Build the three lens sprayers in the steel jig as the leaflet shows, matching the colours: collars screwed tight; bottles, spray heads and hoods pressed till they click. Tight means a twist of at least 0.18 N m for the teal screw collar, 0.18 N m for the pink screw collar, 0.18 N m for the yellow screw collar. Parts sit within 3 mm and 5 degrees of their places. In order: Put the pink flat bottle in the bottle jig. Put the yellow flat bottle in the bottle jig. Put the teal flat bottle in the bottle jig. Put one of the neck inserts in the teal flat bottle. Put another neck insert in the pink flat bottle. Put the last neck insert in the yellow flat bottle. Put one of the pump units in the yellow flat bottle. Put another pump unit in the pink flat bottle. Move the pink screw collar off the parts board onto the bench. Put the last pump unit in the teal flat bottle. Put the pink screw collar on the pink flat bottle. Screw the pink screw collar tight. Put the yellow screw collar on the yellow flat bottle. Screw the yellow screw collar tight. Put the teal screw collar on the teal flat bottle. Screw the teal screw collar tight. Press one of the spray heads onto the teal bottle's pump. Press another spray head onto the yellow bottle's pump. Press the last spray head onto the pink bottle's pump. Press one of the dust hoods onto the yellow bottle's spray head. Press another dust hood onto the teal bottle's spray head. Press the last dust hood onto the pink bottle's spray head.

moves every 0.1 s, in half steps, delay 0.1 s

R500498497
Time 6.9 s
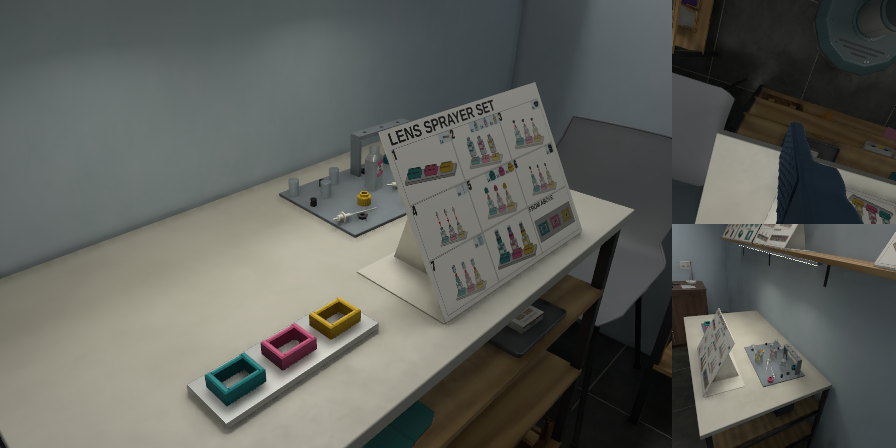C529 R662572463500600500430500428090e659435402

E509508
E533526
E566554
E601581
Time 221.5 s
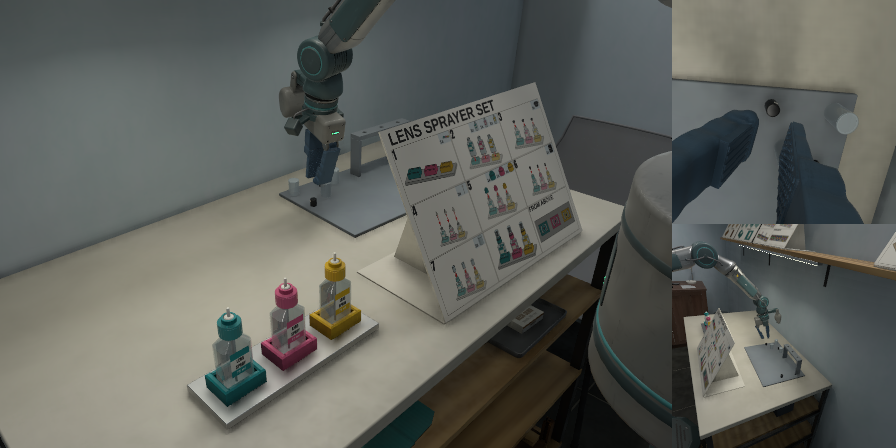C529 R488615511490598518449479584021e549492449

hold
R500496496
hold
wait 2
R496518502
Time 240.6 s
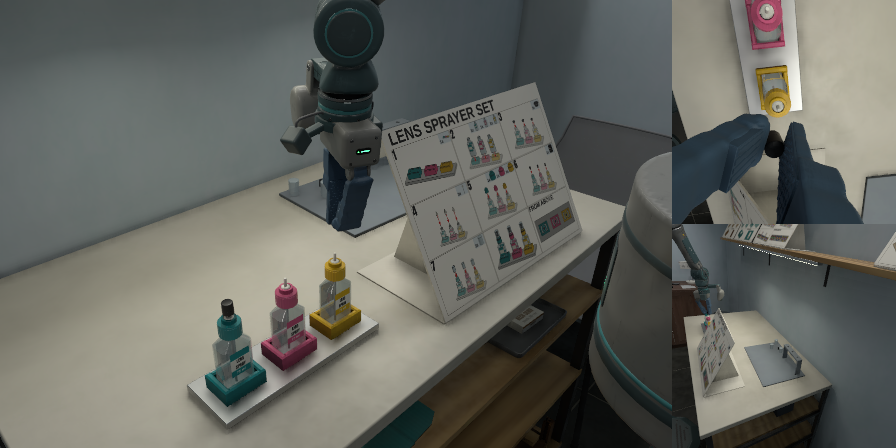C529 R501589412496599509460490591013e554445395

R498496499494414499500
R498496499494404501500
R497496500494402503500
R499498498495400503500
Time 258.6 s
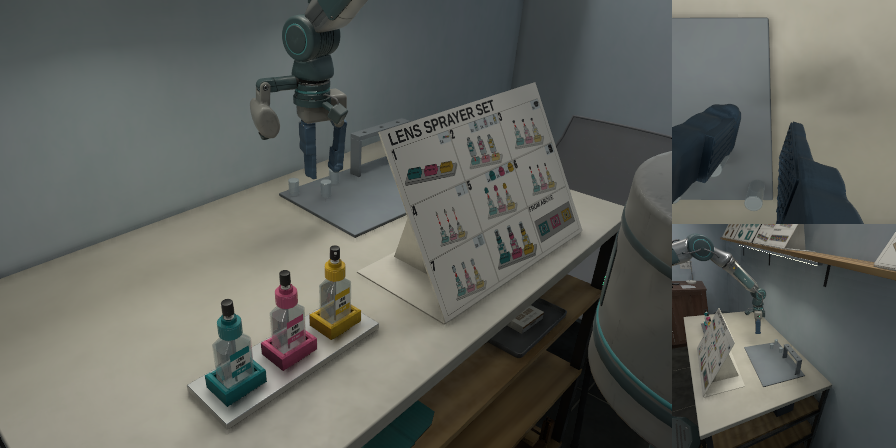C529 R489608497499600501411500455034e548487445

R511514592500460500500
R507510563500472500500
R504502535502484501500
R502500516503490500500
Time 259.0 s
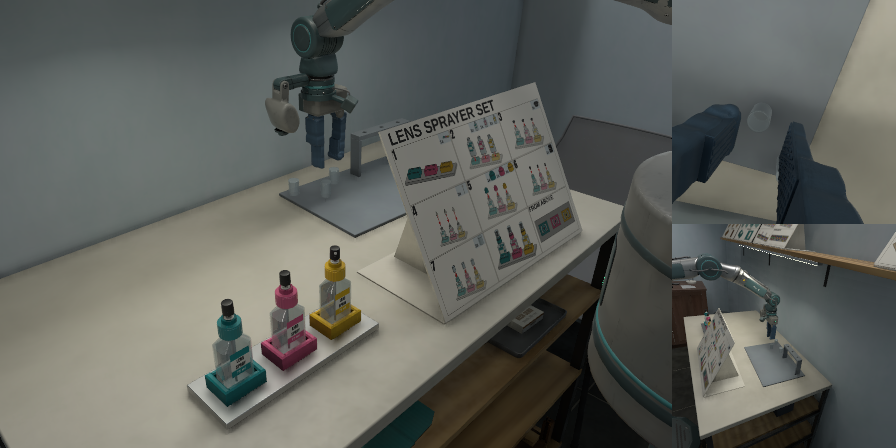C529 R491611517500600499428500431034e551505455

R503498506
hold
hold
hold
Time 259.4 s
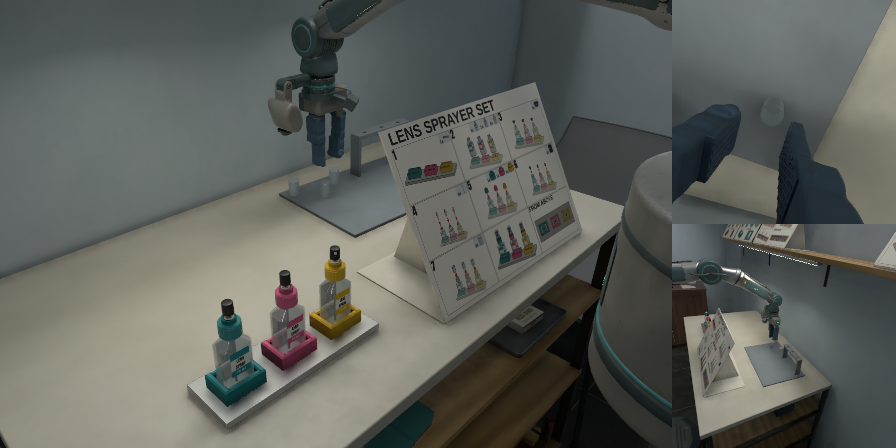C529 R491611520500600500431500428034e551508455

R500496497
hold
R501506496
R503524497
R503542497
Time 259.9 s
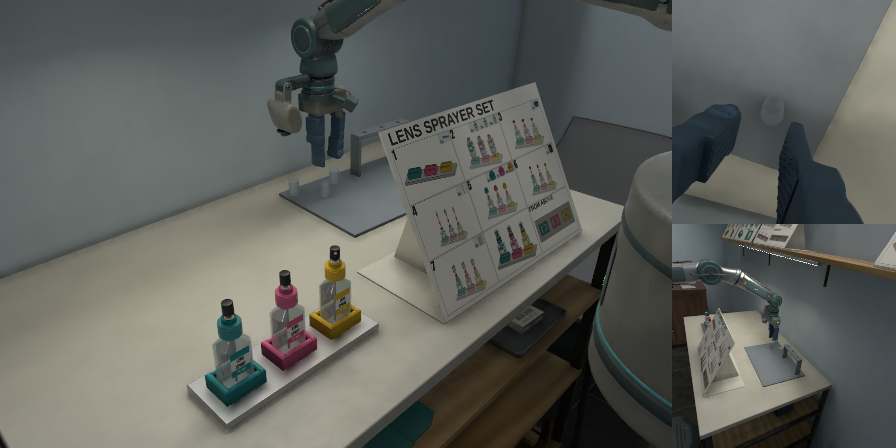C529 R491612519500600501431500428034e551509455

R503554497
R503556494
R503552494
R503538497
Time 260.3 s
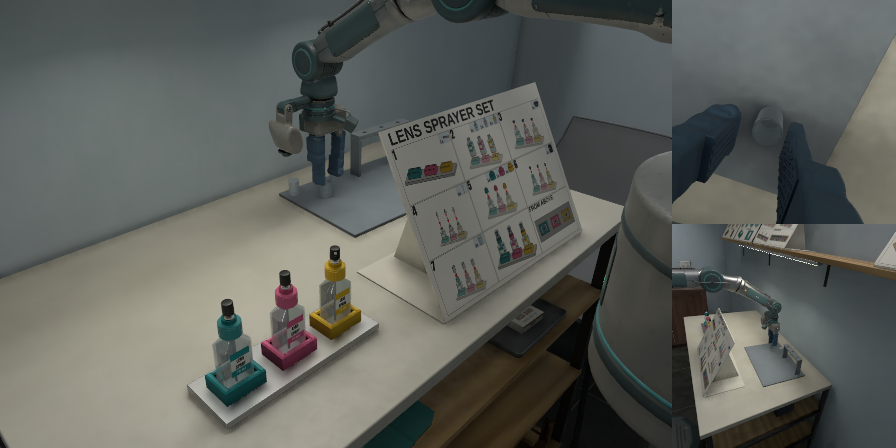C529 R491624519500600500431500428034e550517456

R506524500
R506510500
hold
hold
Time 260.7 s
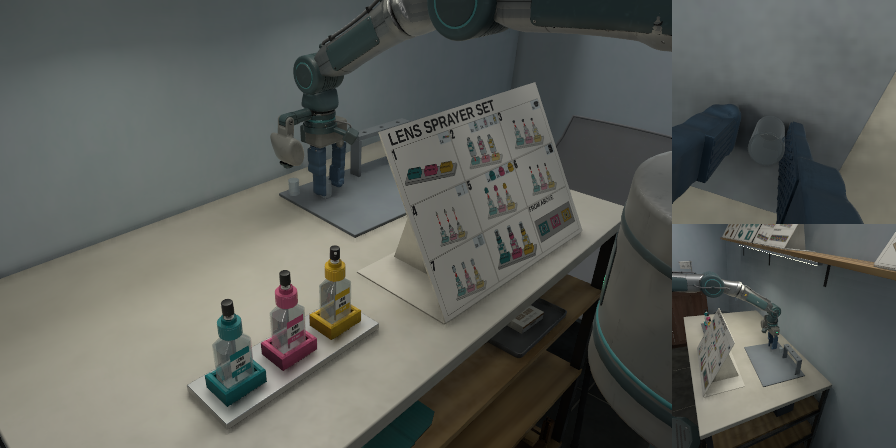C529 R491629520500600500431500428034e551523456

R503496497500500500480
hold
hold
hold
hold
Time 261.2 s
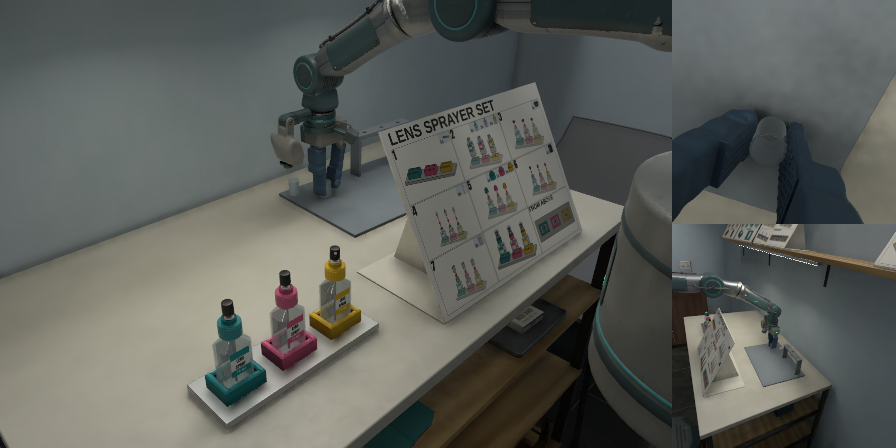C529 R491629520500600500431500428022e551524456

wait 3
R503496494
hold
hold
R501496496
